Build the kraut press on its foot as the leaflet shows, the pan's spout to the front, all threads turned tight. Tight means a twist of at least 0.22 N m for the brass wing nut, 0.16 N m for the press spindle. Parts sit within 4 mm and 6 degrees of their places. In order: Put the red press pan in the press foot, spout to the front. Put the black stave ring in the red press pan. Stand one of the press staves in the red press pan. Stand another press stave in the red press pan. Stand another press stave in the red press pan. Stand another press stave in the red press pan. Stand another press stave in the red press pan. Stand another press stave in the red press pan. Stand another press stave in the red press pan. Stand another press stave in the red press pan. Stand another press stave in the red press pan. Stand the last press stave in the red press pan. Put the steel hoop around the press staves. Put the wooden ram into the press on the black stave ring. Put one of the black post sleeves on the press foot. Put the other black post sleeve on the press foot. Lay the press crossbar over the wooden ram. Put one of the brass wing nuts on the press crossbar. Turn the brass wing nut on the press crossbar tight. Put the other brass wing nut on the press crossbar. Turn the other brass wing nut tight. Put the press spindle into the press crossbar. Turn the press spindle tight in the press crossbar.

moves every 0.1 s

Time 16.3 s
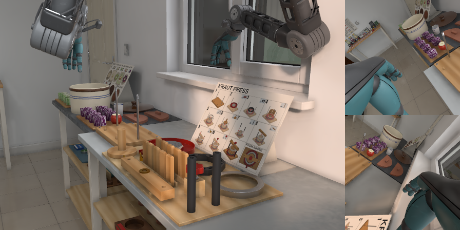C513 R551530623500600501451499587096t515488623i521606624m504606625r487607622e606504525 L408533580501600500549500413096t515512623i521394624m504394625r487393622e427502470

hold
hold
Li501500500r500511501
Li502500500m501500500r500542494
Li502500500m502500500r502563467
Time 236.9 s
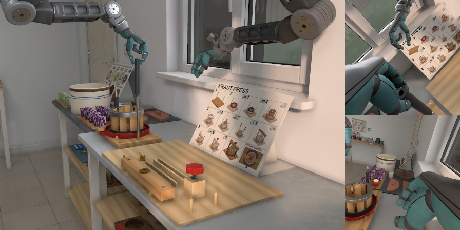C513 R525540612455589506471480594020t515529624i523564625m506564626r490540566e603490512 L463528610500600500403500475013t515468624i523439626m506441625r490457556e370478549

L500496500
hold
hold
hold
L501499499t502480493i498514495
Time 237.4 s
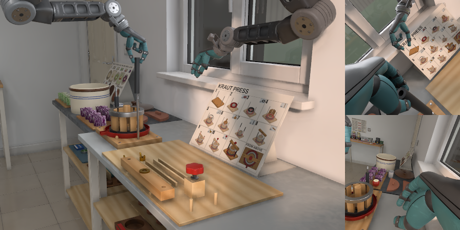C513 R525540612455589506471480594020t515529624i523564625m506564626r490540566e603490512 L463527610500600500403500475013t515468624i523439626m506441625r490457556e370477550

hold
L501500498
hold
hold
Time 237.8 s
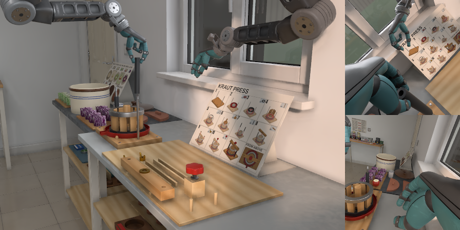C513 R525540612455589506471480594020t515529624i523564625m506564626r490540566e603490512 L463527609500600500403500475013t515468624i524439626m506441625r490457556e370477549

hold
L500500499
L500501500
L500502500
L500504500
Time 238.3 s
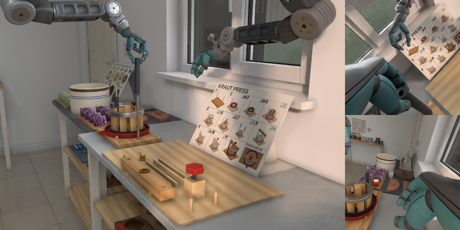C513 R525540612455589506471480594020t515529624i523564625m506564626r490540566e603490512 L463527609500600500403500475013t515468624i524439626m506441625r490457556e370477549

L500505500
L500505500
L499505500
L497505500
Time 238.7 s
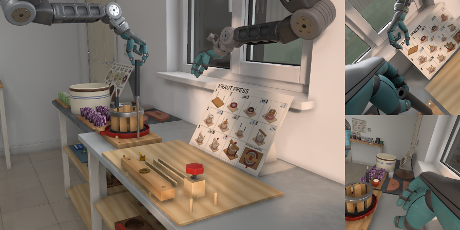C513 R525540612455589506471480594020t515529624i523564625m506564626r490540566e603490512 L463530609500600500403500475013t515468624i524439626m506441625r490457556e370478549

L496504500
L496503499
L497504498
L496504499
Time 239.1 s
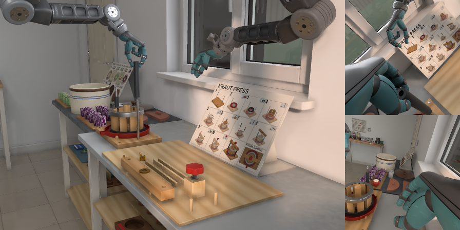C513 R525540612455589506471480594020t515529624i523564625m506564626r490540566e603490512 L462531608500600500403500474013t515468624i524439626m506441625r490457556e369477548

L496504499
L497504500
L498505499
L499505500
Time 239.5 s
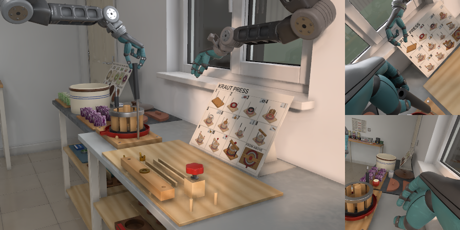C513 R525540612455589506471480594020t515529624i523564625m506564626r490540566e603490512 L461533608500600500403500475013t515468624i524439626m506441625r490457556e369477547

L499505500m500506498
hold
hold
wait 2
Lt501481493
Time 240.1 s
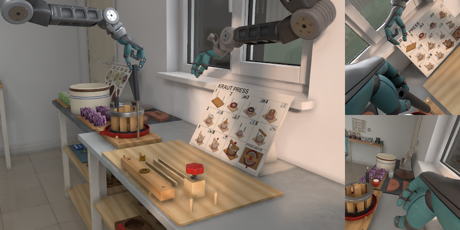C513 R525540612455589506471480594020t515529624i523564625m506564626r490540566e603490512 L460534608500600500403500474013t515468624i524439626m506441625r490457556e369477547

L499500500
hold
hold
L499500500
hold
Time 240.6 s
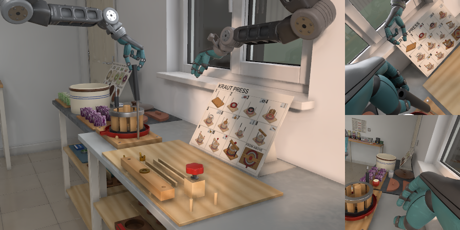C513 R525540612455589506471480594020t515529624i523564625m506564626r490540566e603490512 L460534608500600500403500474013t514469624i524439625m506441625r490457556e369477547

L500501500
L502507501
L504514501
L504524501
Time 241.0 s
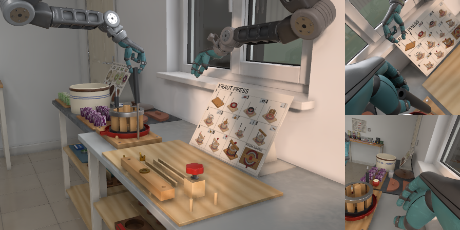C513 R525540612455589506471480594020t515529624i523564625m506564626r490540566e603490512 L461538609500600500403500475013t514469624i524439625m506441625r490457556e370478547

L503535501
L501546501
L500553500t503481494i498513495m500506498
L500556500
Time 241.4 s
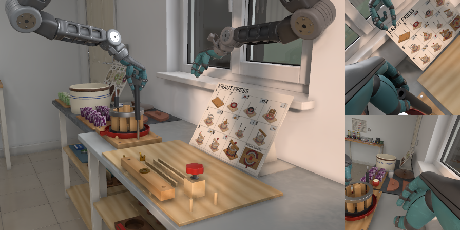C513 R525540612456589506471480594020t515529624i523564625m506564626r490540566e603490512 L462558609500600500403500474013t514468624i524439625m506441625r490457556e376484546

L500555500e520518496
L499545500e518515497
L499532500
L499520501t503482494i498512496m499505498
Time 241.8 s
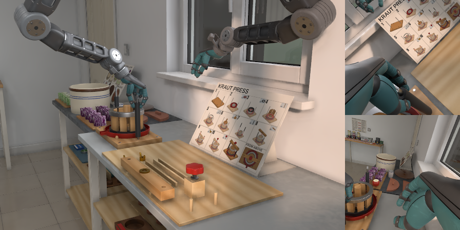C513 R525540612456589506471480594020t515529624i523564625m506564626r490540566e603490512 L462576609500600500403500474013t514468624i524439625m507441626r490457556e383490545

L499513500t503483494
L499506500
Lm500505498
hold
Lt503482494i497513495
Lt502486496i497510497
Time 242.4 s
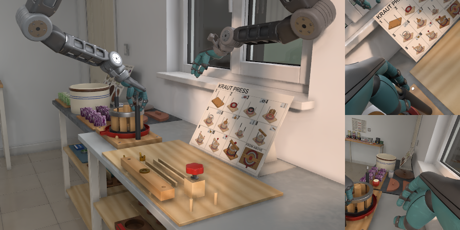C513 R525540612455589506471480594020t515529624i523564625m506564626r490540566e603490512 L462578609500600500403500474013t515468624i525439625m506441625r490457556e384491545

Lt501495499i499503499m500501500
Lt500501500i500499500m500499500
Lt500503500i501497500m500497500
Lt500505500i500495500m500495500
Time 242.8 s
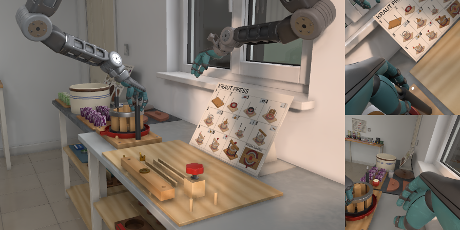C513 R525540612455589506471480594020t515529624i523564625m506564626r490540566e603490512 L462578609500600500403500474018t514471624i525436626m506439626r490457556e384491545

Lt500512500i500488499m500485499r500502504
Lt500508500i499490499m500488499r500501505
Li499494500m500493500r500500506
Li499499500r500501506
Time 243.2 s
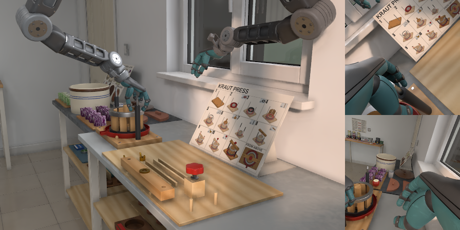C513 R525540612455589506471480594020t515529624i523564625m506564626r490540566e603490512 L462578609500600500403500474038t514480624i524426625m506426625r490458562e384491545

hold
L500499500i500501500r500501503
L500492500
L500483500t501500500r500500501
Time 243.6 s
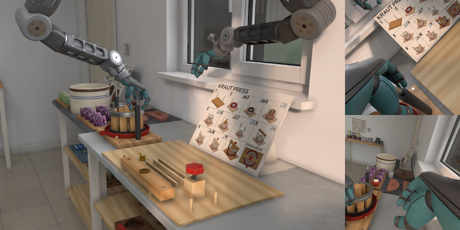C513 R525540612455589506471480594020t515529624i523564625m506564626r490540566e603490512 L462576609500600500403500474038t514480624i524427625m506427625r490460565e384491545

L500471499
L501464495t500506500i500493500m500494500
L502472486500499500500t500511500i500489500m500489500
L504488474500498500500
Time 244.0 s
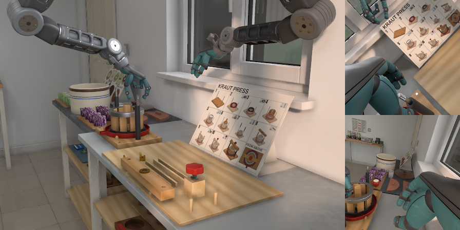C513 R525540612455589506471479594020t515529624i523564625m506564626r490540566e603490512 L462564605500600500404500473054t515487624i524418625m506418625r490460566e378487543

L506503461500498500500
L507512453500497500500
L507516448500496500500e503501461
L508517447500496500500e506501458
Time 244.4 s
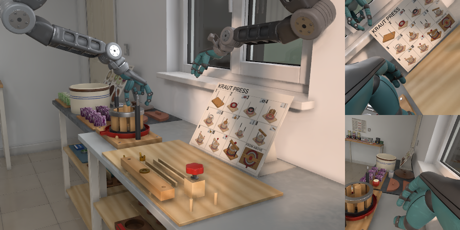C513 R525540612455589506471480594020t515529624i523564625m506564626r490540566e603490512 L465568585500600500405500469060t515491624i524416625m506416625r490460566e377486530

L508517447500497500500e508499458
L508517448500497500500e510497458
L508517448500496500500e512496457
L507517448500496500500e514494457
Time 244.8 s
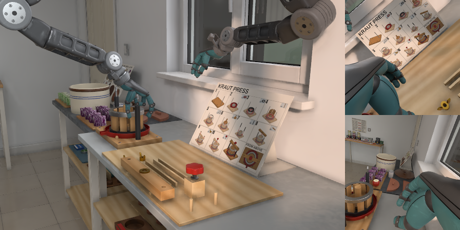C513 R525540612455589506471480594020t515529624i523564625m506564626r490540566e603490512 L469575563500600500407500464060t515491624i524416625m506416625r490460566e381485513

L507516447500497500500e516492457
L508516447500497500500
L508516447500497500500
L508516448500496500500
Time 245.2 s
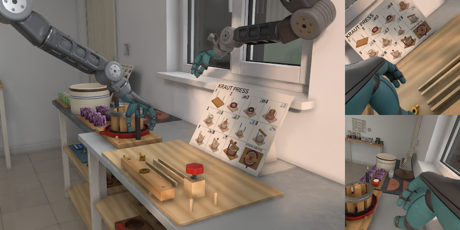C513 R525540612455589506471480594020t515529624i523564625m506564626r490540566e603490512 L472582541500600500409500459060t515491624i524416625m506416625r490460566e389481495

L507517448500496500500
L508517447500496500500
L507516447500497500500
L508515448500497500500
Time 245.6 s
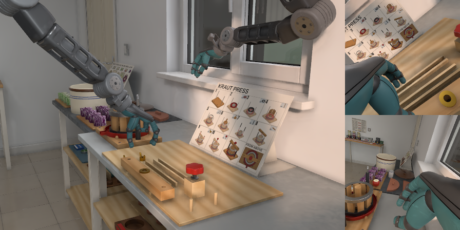C513 R525540612455589506471480594020t515529624i523564625m506564626r490540566e603490512 L476589519500600501411500454060t515491624i524416625m506416625r490460566e399476481

L507515453500497500500
L507515458499497500500
L504515472
L502513487500499500500
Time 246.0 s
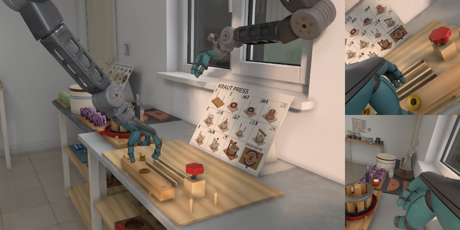C513 R525540612455589506471480594020t515529624i523564625m506564626r490540566e603490512 L478595504500600500413500451060t515491624i524416625m506416625r490460566e409473474

L500509497
hold
hold
hold
L500505501
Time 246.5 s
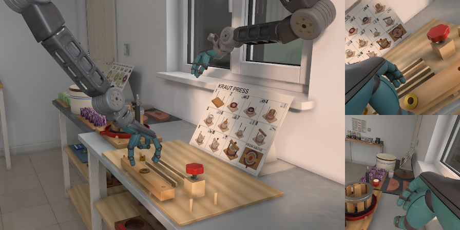C513 R525540612455589506471480594020t515529624i523564625m506564626r490540566e603490512 L478597504500600500413500451060t515491624i524416625m506416625r490460566e410474475

L500511502
L501519502
L501523501t500493500i500505500m500505500
L501521501
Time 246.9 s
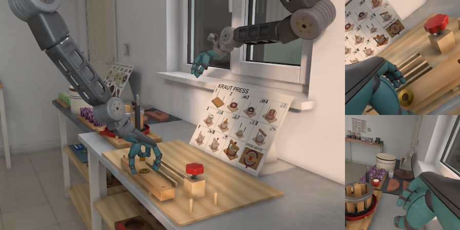C513 R525540612455589506471480594020t515529624i523564625m506564626r490540566e603490512 L478605504500600500413500451054t515487624i524419625m506418625r490460566e413479479

L500515500i500505500m500505500
L499508500t500496500i500505500m500505500
Lt500497500i500505500m500505500
L500500500t500497500i500505500m500505500
